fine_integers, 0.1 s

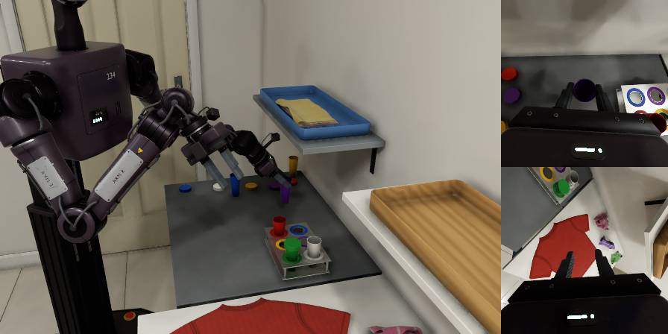R 539 -74 367, 59 2 -81, 81 3 59, 40. L 533 382 143, 61 32 -72, 47 -88 0, 41. Base. Camera 917 -860 797, -35 84 -42, 92 38 -1
53936,-7446,36676,18302,18939,6186,4038,53272,38192,14303,-26752,-6666,-10826,4056,0,0,0

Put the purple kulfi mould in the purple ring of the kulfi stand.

53918,-7449,36690,18308,18944,6203,4038,55873,34299,14287,-27135,-5890,-10959,3884,-2,5,2
